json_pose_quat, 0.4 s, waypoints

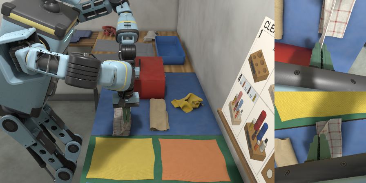R 421 -216 82, 1 -1 -100, -99 -10 -1, 2. L 422 32 93, -2 0 -100, -100 0 2, 2. Base. Camera 473 -1208 769, 0 87 -48, 100 0 0
{"right": {"position": [0.421, -0.216, 0.082], "rotation": [0.001, 0.742, -0.670, 0.006], "gripper": 0.002}, "left": {"position": [0.422, 0.032, 0.093], "rotation": [0.008, 0.705, -0.709, -0.005], "gripper": 0.002}, "base": [0.000, 0.000, 0.000]}

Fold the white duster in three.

{"right": {"position": [0.435, -0.217, 0.069], "rotation": [0.002, 0.743, -0.670, 0.008], "gripper": 0.000}, "left": {"position": [0.436, 0.033, 0.081], "rotation": [0.006, 0.705, -0.709, -0.006], "gripper": 0.000}}
